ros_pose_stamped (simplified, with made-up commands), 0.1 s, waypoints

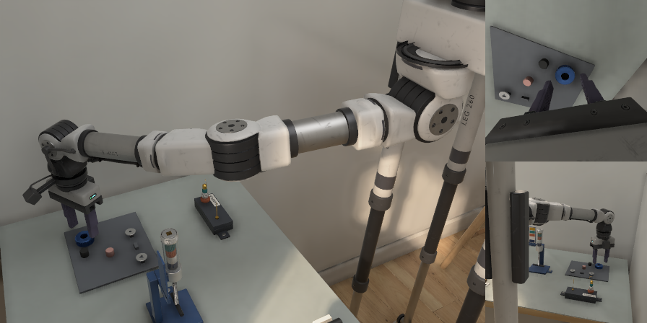R 841 -333 46, 0 -1 -100, 53 -85 0, 53. Base. Camera 892 515 724, -39 -74 -55, -88 47 0
pose: {position: {x: 0.8408, y: -0.3330, z: 0.0464}, orientation: {x: 0.961, y: 0.276, z: -0.002, w: 0.003}}
gripper: {position: 0.0531}
base: {forward: 0.0000, left: 0.0000, turn_left: 0.000}

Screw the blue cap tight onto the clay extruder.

pose: {position: {x: 0.8410, y: -0.3327, z: 0.0418}, orientation: {x: 0.961, y: 0.275, z: -0.001, w: 0.005}}
base: {forward: 0.0002, left: -0.0004, turn_left: 0.000}
